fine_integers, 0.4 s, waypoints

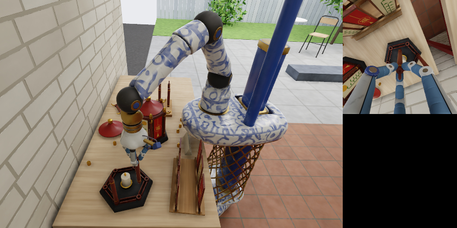R 462 306 214, -1 0 -100, 94 35 -1, 10, tips 0 -13 146, 11 6 146, -12 6 147. Base. Camera 439 778 765, -16 -79 -60, -98 17 4
46179,30638,21408,-17893,-25747,119,1035,0,-1314,14605,1138,636,14619,-1180,623,14664,0,0,0

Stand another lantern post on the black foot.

47908,32736,20085,-17920,-25797,-96,0,0,-115,13990,-467,-294,13633,429,-349,13736,-4,2,-1
